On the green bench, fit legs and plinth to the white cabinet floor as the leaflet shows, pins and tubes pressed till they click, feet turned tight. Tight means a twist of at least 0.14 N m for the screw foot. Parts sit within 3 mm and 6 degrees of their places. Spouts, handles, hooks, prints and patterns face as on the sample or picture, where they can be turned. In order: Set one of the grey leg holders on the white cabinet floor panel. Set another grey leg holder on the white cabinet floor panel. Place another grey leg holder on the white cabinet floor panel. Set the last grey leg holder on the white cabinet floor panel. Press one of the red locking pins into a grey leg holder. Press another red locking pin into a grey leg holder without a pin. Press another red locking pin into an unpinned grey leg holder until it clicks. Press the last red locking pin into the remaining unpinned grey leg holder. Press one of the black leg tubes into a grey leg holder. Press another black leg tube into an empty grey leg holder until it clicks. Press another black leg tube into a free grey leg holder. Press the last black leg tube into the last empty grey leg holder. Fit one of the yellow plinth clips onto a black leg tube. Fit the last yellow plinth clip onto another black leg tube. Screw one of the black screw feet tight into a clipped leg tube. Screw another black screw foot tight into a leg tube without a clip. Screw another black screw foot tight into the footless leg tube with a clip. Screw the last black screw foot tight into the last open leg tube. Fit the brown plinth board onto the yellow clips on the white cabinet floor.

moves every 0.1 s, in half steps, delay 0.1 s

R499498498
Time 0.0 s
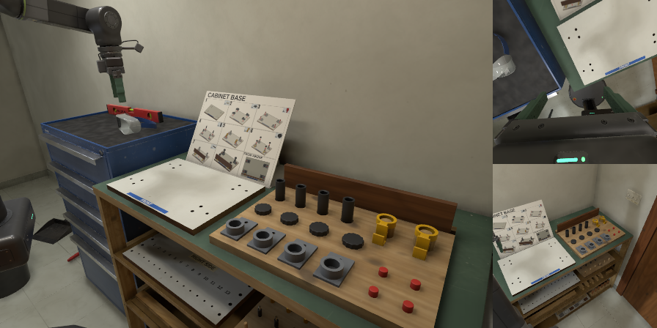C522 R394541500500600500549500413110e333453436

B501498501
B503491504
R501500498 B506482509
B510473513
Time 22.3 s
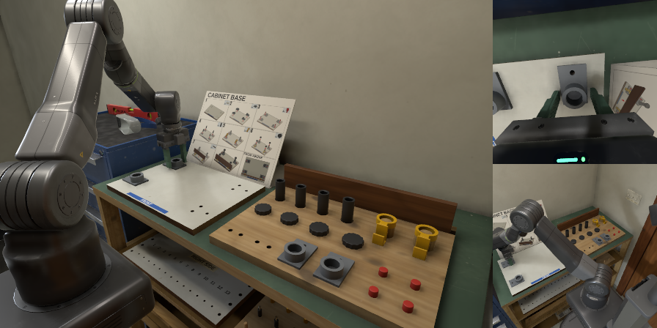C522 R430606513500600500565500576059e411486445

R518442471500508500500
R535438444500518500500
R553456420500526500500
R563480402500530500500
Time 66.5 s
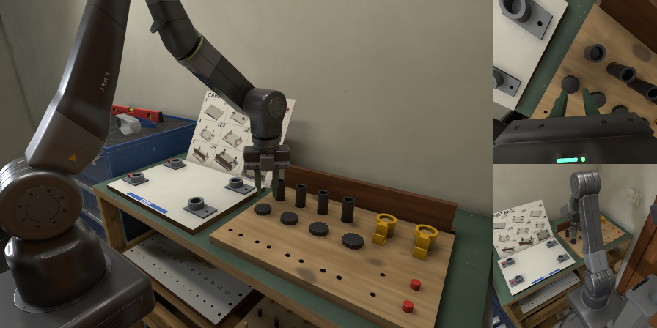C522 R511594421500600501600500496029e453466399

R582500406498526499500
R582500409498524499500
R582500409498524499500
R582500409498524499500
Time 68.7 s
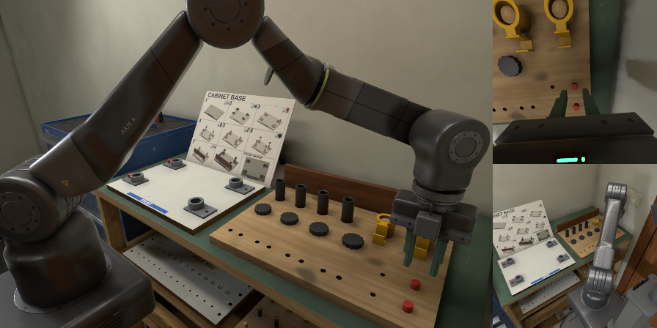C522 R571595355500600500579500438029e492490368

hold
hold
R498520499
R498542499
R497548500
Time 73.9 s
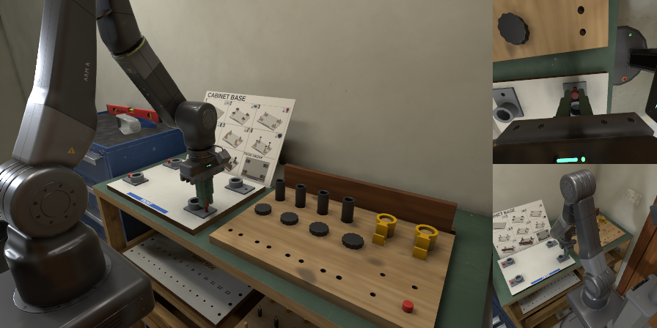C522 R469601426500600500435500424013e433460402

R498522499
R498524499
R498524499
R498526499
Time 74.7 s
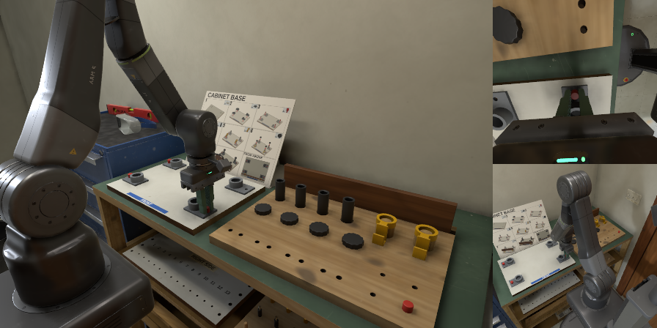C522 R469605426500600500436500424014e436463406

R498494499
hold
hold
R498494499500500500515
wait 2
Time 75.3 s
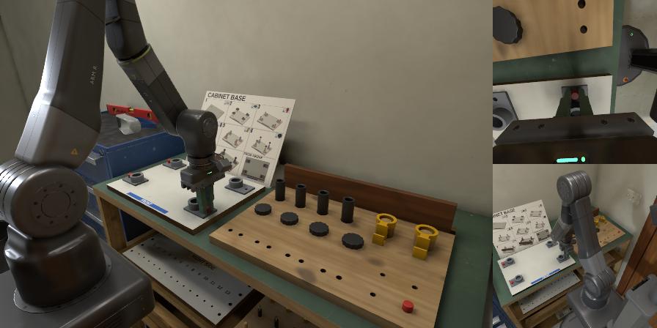C522 R469605426500600500435500424014e436462406

hold
hold
hold
R501488498
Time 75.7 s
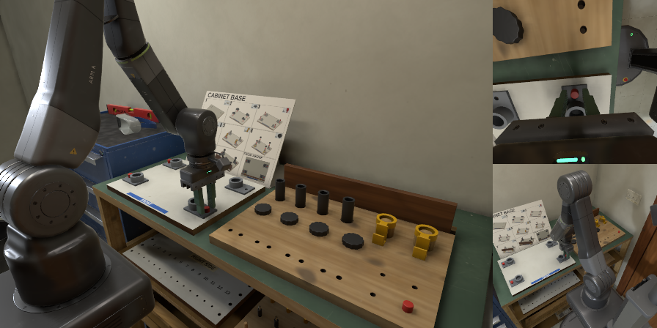C522 R469605426500600500435500424029e435462405

R502470497500498500500
R520460480500490500500
R551462453500474500500
R576474432500462500500
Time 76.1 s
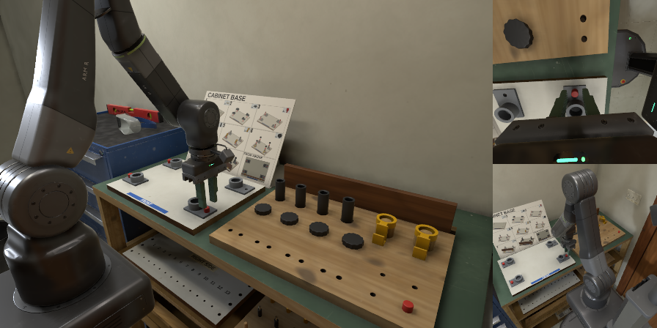C522 R472598423500600500440500420029e433459400

R586488421500458500500
R591496418500456500500
R592500416498454499500
R592500416498454499500
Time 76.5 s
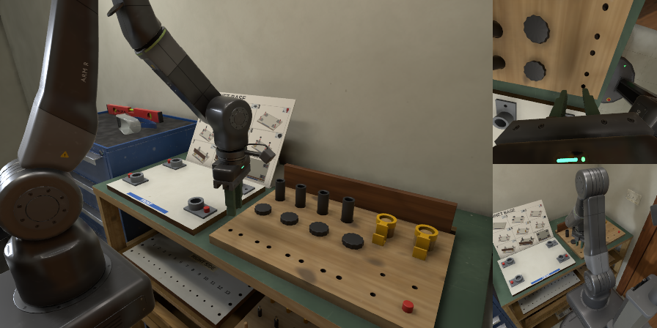C522 R491596406499600501469501405029e442459391

R591500418500454497500
R592500416498454499500
R592500416498454499500
R591500418498454499500
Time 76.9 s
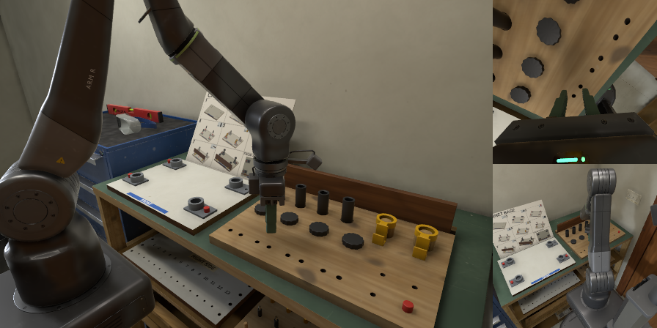C522 R509595390499600501499501400029e454463384

R591500418498454499500
R591500418498454499500
R591500418500454497500
R591498418500454497500
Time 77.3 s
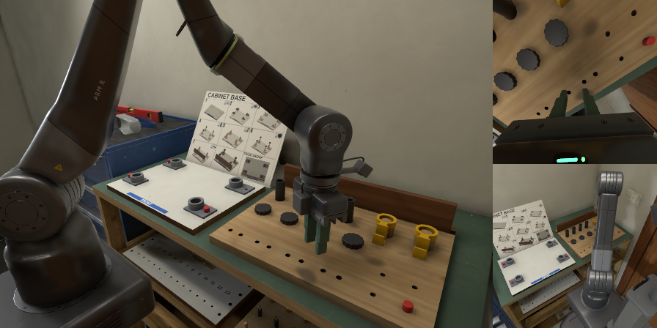C522 R530596372499600501533501406029e467469376

R590498419498454499500
R587498420498454499500
R585498423498456499500
R571498435498464499500
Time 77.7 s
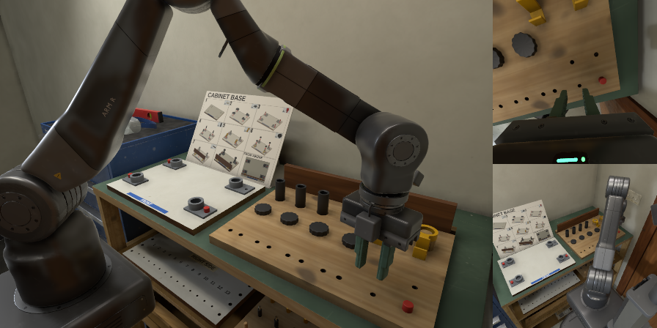C522 R552595352499600500567501426029e480477367

R548500453498474499500
R527498473500484497500
hold
hold
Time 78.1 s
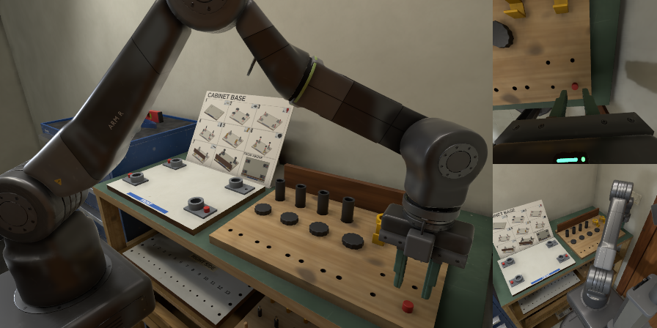C522 R562595343500600500579500439029e487485362

R497498500500500500500
hold
hold
hold
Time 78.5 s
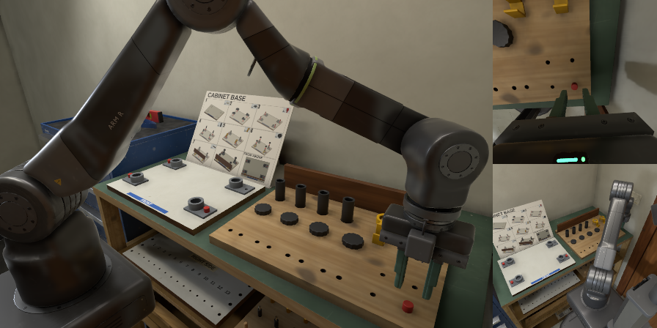C522 R562595343500600500579500439029e487485362

hold
R496496502
hold
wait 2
R497522500
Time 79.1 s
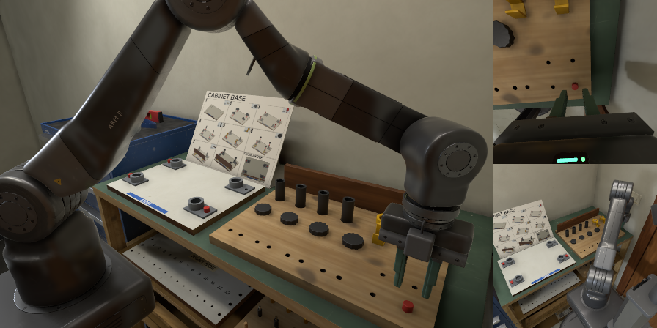C522 R562595343500600500579500439029e487485362

R497542500
R498548499
R498540499500500500471
R496520499
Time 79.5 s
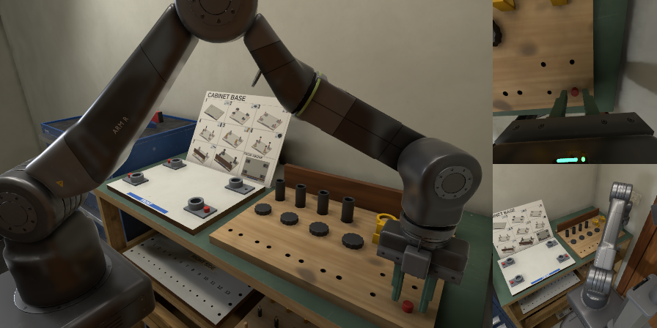C522 R562604343500600500579500439029e490488362

R496504499
R497498500
R497496500
R497478500
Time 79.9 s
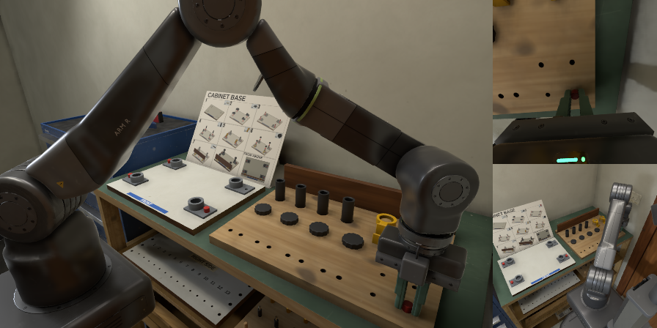C522 R562606343500600500579500439014e491489362

R494460505500502500500
R479452532500514500500
R461456565500526500500
R446470589500534500500
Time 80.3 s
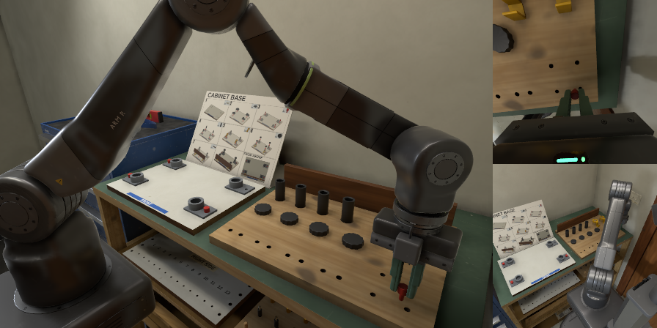C522 R560599346500600500576500435014e488485363

R441486600500540500500
R438492603500542500500
R438494603502542501500
R437496602502542501500
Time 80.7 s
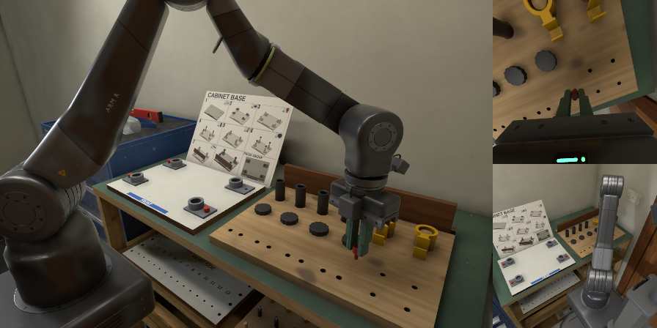C522 R547595370500600499551499414014e478476374

R435496604502542501500
R437494605501542498500
R438494603500542500500
R438494603502542501500
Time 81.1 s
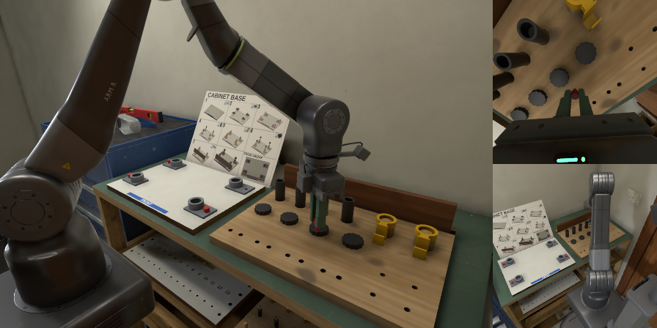C522 R533594393501600500521499402014e468471385

R437496602502542501500
R437496602500542500500
R438496603501542498500
R438496603503542500500
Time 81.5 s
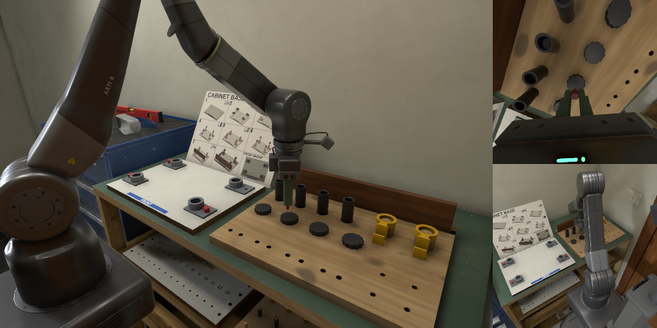C522 R520593416500600499489499401014e459468395

R439494602502542501500
R439494602502542501500
R438496603502542501500
R439498599502542501500
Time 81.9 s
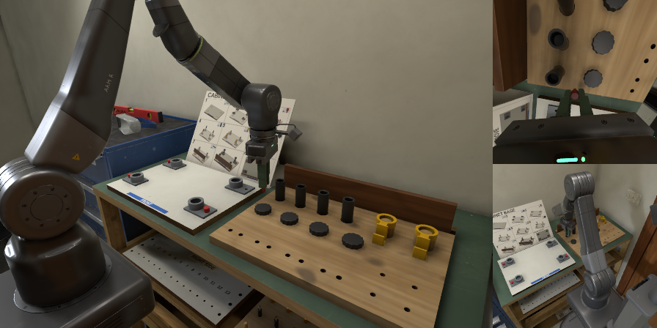C522 R508593436500600500462500407014e451468405

R443502590500538500500
R459510567500528500500
R475514541503518500500
R490508517
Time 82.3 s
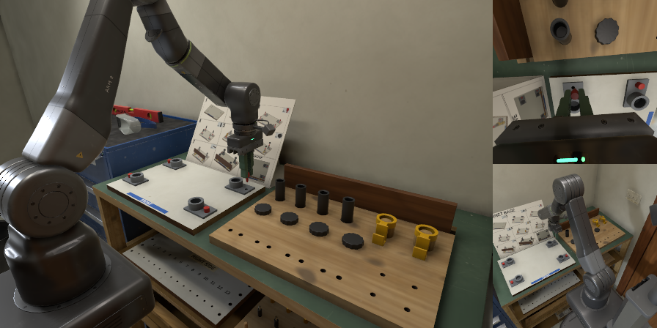C522 R496594456500600499437499422014e445470414

R496502502
R500500497500500500500
hold
R500500497
R500512497
